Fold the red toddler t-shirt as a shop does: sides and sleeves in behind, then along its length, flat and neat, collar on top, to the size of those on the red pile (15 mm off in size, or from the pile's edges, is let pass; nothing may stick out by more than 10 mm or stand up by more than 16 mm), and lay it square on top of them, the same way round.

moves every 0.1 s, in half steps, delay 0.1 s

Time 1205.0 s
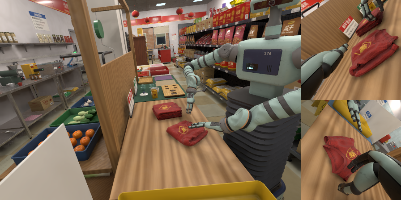C521 R553605456495600495453493412040t513513605i518566605m503565606e576552551 L556606392477596515579528445023t546413562i523379581m504374589e633528338

L520482531498478498500
L517482535497478495500
L514484536497478495500
L512488538499478496500
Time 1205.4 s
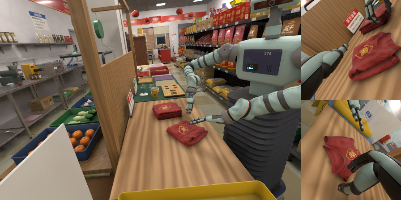C521 R553605455494600495453493412040t513513605i518566605m503565606e576552551 L559603398478597510587524457023t546413562i523379581m504374589e633530338

L510492535498478498500
L507494530498482498500
L505496524498486498500
L505496515498492498500
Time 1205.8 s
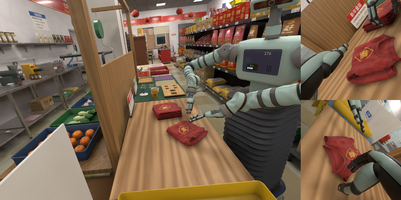C521 R553605456495600495453493412040t513513605i518566605m503565606e576552551 L560603405479598506593522470023t546413562i523379581m504374589e631533340

hold
hold
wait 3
Lt509507504i499504504m500499498
Lt519528518i498513513m500508506
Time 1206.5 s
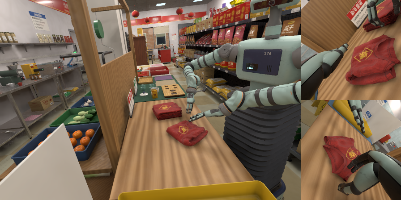C521 R553606456495600495453493412040t513513605i518566605m503565606e576552551 L561603405480598506593521471024t548414563i522380582m504374590e630533341

Lt512553532i496522518m500520512
Lt484572538i496522516m500531513
Lt451574526i497520512
hold
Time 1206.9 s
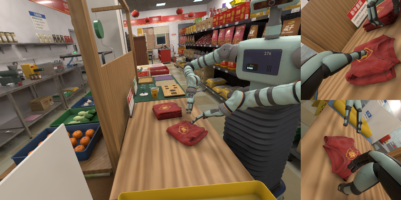C521 R553606456495600495453493412040t513513605i518566605m503565606e576552551 L561603405480598506593521471058t554472599i518402600m504400604e630533341

Lt471528499m500506500
Lt488511497
hold
Rt500496500i500504500m500504500 L503498503500498500500t497493501i500509502m500505501
